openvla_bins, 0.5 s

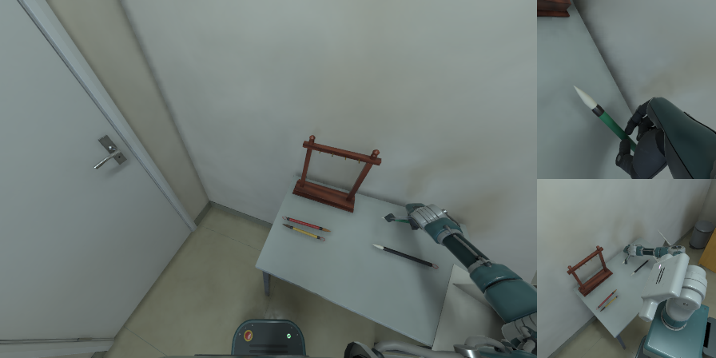R 599 182 746, 43 69 59, 27 -72 64, 1, tips 18 34 106, 19 57 108, 7 44 64, -10 41 57, -21 40 52. Base. Camera 744, 0 -66 -75

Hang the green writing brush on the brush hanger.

66 82 114 122 149 61 0 127 127 129 128 129 129 128 129 128 127 130 128 128 129 128 128 128 128
